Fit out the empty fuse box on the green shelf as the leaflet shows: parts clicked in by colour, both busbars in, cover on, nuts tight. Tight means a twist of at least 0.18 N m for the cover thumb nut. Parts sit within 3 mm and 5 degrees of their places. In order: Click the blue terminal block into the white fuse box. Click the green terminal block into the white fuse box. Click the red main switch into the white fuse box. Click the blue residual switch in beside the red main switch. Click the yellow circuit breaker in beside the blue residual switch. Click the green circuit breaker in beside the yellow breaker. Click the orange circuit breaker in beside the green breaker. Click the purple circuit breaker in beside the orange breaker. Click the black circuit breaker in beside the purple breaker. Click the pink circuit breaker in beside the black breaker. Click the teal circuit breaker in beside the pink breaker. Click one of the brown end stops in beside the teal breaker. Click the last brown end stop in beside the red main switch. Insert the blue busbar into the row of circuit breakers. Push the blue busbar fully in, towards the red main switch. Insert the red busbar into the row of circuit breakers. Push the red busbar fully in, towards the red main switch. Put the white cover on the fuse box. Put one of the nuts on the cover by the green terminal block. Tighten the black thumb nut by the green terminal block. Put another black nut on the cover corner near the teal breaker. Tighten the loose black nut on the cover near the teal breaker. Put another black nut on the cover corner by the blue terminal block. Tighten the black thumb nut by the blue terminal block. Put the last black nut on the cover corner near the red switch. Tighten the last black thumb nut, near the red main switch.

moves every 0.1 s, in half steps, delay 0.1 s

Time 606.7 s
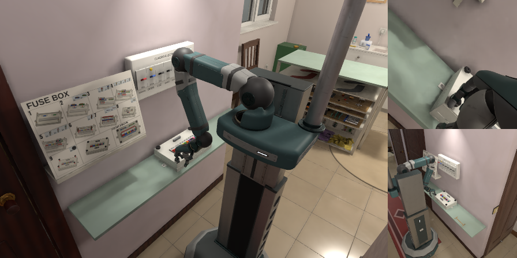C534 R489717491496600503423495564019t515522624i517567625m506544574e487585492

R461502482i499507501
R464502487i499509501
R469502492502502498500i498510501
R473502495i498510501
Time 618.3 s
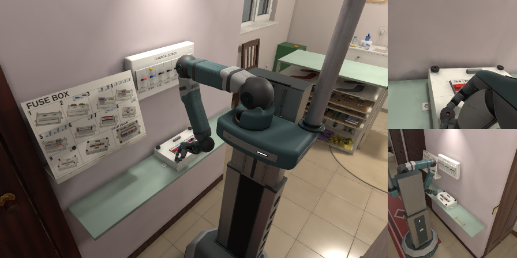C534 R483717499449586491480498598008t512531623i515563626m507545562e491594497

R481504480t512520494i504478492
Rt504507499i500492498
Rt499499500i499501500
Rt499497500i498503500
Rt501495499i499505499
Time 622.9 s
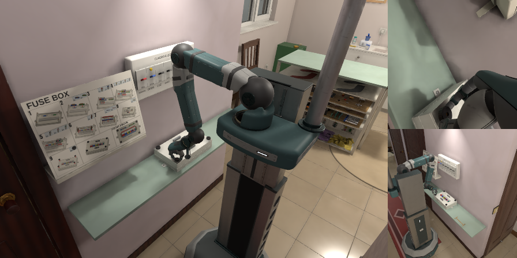C534 R482717499506598518410498543008t513529624i517561625m506544566e487581491

R483500480482532511500
R483502480484532511500t509527490m500501498
R485502483484532511500
R485502483485534513500t513527490m500501499
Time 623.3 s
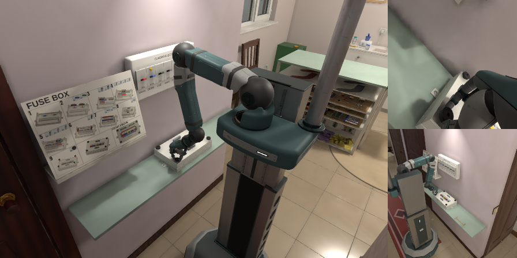C534 R482717499500600503422497563008t509530623i518561626m506544563e488580492

R485502481485534513500
R487502481487532514500
R487502481487534516500t517527490
R489502482488534518500
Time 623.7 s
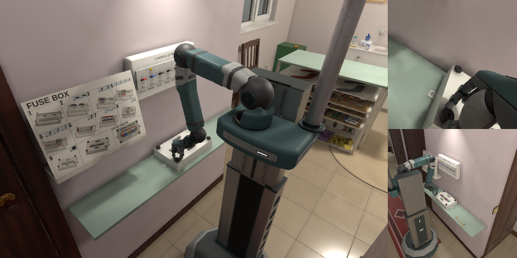C534 R482717499488599494438498579007t506531623i519561626m506545563e490581494

R489504482488534518500t520527490
R489504482488534520500
R488504479490534522500t522526490i503473487
R484504477491534525500
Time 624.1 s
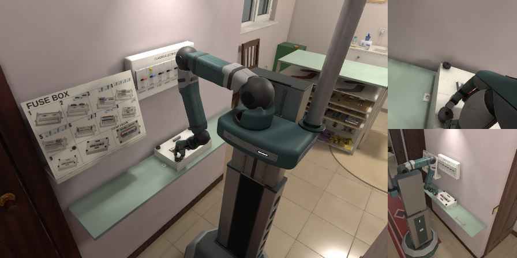C534 R483717499471595489459498591005t507533622i518561626m506545563e491585496

R484506477492532529500t522525490i504474488
R486506477492530529500i505474489
R484506477496522520500
R480506478498510508500
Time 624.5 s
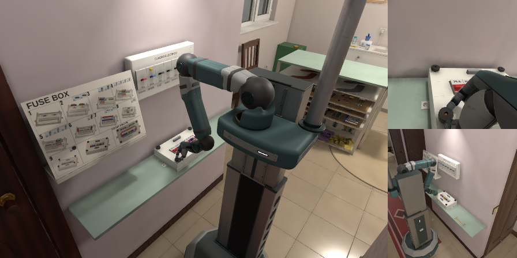C534 R484717499451587491479498598004t506534621i515563626m506545563e492592498

Rt511521493i505471487
hold
Rt511520493
R478504479t512509498i501482492m500500503
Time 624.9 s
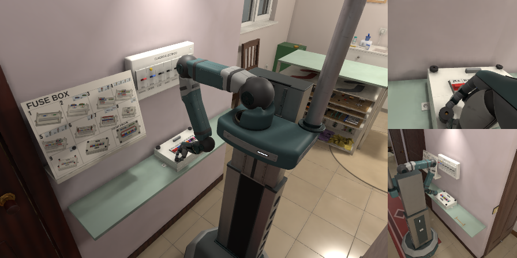C534 R484717499449586491480498598002t504536621i518563626m506545563e492594498

R476504477t509489503i499504499m500499506
Rt506476503i498520499m500497509
R478498479t507474503i498522500m500499507
R483474484494508499500t507481501i499518500m500500506
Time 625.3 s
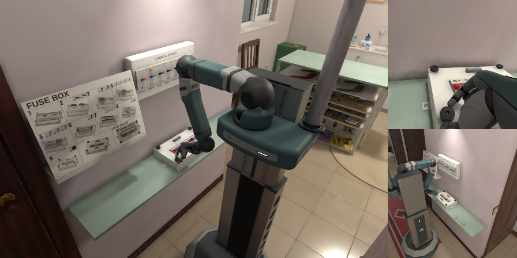C534 R483717499449586491481498598022t510521624i516574625m506543570e492594497

R490448488486516499500t505492500i499506500
R499440494474528497500t503498500
R506446501464538495500i500499500
R509450506460544494500
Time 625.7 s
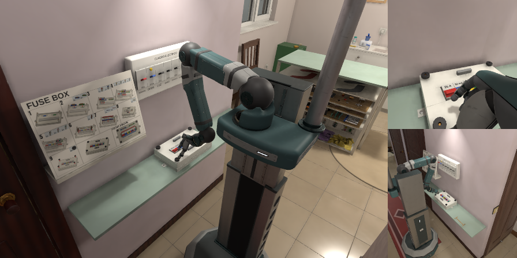C534 R487707501448584486495513599041t515509624i515585625m506543575e494581499

R511454506460546494500
R511456506463548493500
R511458508465548493500
R507462505469542492500
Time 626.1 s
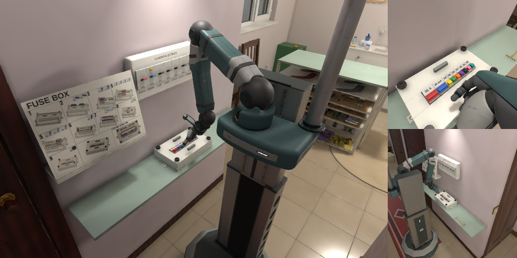C534 R494696506444580480527540587040t515509624i515585625m506543575e504560499

R502470502475534491500
R491484494487520493500
R482496488
R478502486
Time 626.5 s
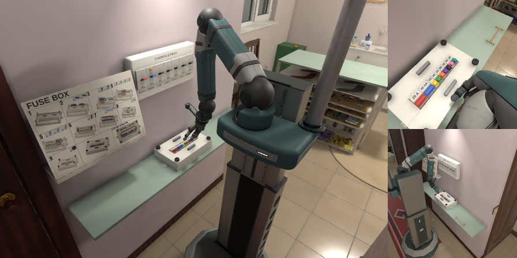C534 R498691509442579480544552573040t515509624i515585625m506543575e512549497

hold
hold
hold
hold
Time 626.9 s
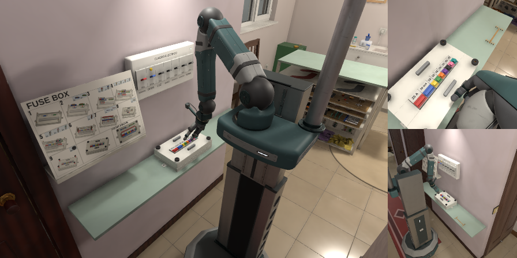C534 R498691509442579479544552573040t515509624i515585625m506543575e512548497

hold
hold
hold
hold
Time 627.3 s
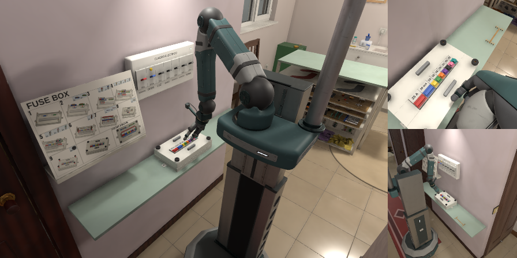C534 R498691509442579479544552573040t515509624i515585625m506543575e512548497

done
